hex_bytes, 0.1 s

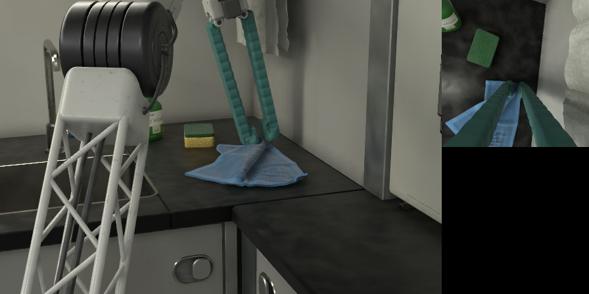R 75 400 1504, 24 96 11, 93 -26 26, 14. Camera 1527, 0 28 96, 100 2 0

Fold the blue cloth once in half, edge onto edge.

80B8187FB7AF8027FDD71
